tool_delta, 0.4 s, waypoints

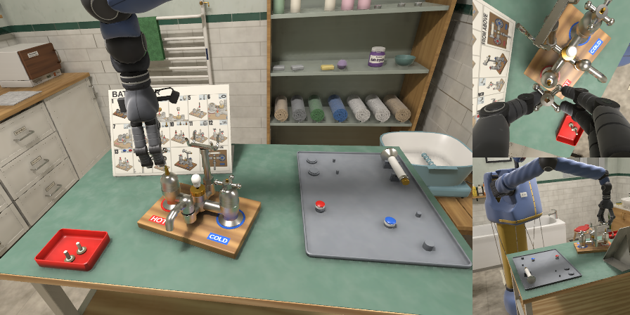R -226 353 589, 0 100 1, 15 1 -99, 34, tips 0 -29 176, 15 28 178, -15 28 178. Base. Camera 552, -3 54 84, 100 6 0

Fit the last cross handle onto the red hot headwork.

R499501515500499500485t500510497i500492498m500493498 B500500500
